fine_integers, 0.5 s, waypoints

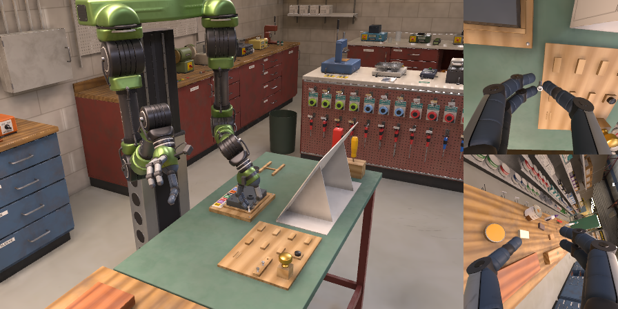R 500 -396 1259, 69 -62 -38, 0 -52 85, 60, tips 0 -39 145, 12 38 146, -12 38 146. L 362 76 974, 1 3 -100, 97 24 1, 9, tips 0 12 145, 12 -17 146, -12 -12 147. Base. Camera 1337 -963 1760, -66 65 -38, 71 71 -3
50031,-39602,125925,19987,4425,8002,6024,0,-3949,14528,1152,3769,14619,-1151,3801,14630,36213,7626,97400,-19281,-24650,-415,886,0,1171,14536,1151,-1680,14636,-1152,-1170,14681,0,0,0

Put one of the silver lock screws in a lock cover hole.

50052,-39641,125903,19979,4429,7991,6052,0,-3999,14531,1151,3789,14607,-1151,3884,14682,23034,13546,97665,-23863,-20401,-201,834,0,1172,14495,1152,-1727,14710,-1152,-1115,14613,-13,-2,-8
